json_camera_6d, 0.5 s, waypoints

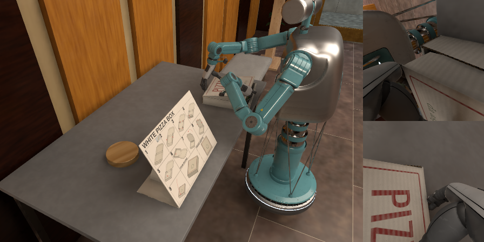R 195 -225 1676, 42 61 67, -82 58 -1, 96, tips 15 -12 123, 20 109 123, 4 106 125. L 361 -181 1572, 17 -17 97, -90 -43 8, 67, tips 15 -6 124, 22 -88 125, 4 -88 125. Base. Camera 885, -2 -81 -59
{"right": {"position": [0.195, -0.225, 1.676], "rotation": [0.391, 0.546, -0.741, -0.817, 0.576, -0.006], "gripper": 0.096, "thumb": [0.015, -0.012, 0.123], "index": [0.020, 0.109, 0.123], "middle": [0.004, 0.106, 0.125]}, "left": {"position": [0.361, -0.181, 1.572], "rotation": [-0.406, 0.886, 0.226, -0.898, -0.433, 0.083], "gripper": 0.067, "thumb": [0.015, -0.006, 0.124], "index": [0.022, -0.088, 0.125], "middle": [0.004, -0.088, 0.125]}, "base": [0.000, 0.000, 0.000]}

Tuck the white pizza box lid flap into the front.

{"right": {"position": [0.195, -0.223, 1.675], "rotation": [0.408, 0.531, -0.742, -0.804, 0.594, -0.016], "gripper": 0.088, "thumb": [0.016, -0.012, 0.123], "index": [0.026, 0.092, 0.128], "middle": [0.004, 0.106, 0.125]}, "left": {"position": [0.356, -0.171, 1.580], "rotation": [-0.352, 0.908, 0.229, -0.913, -0.387, 0.130], "gripper": 0.052, "thumb": [0.015, -0.006, 0.124], "index": [0.022, -0.077, 0.126], "middle": [0.004, -0.087, 0.125]}, "base": [0.000, 0.000, 0.000]}
